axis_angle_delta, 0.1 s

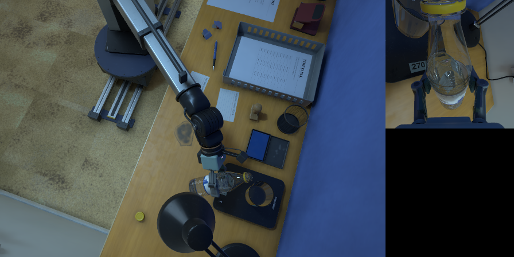R 878 551 860, 70 25 -67, 71 -35 61, 60. Base. Camera 982 476 1783, -30 -3 -95, -8 100 0

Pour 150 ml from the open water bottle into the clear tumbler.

position: 2.2 0.3 -0.2; rotation: -0.97 -0.08 0.22 11.3; gripper: 5.1
base: 0.0 0.0 0.0
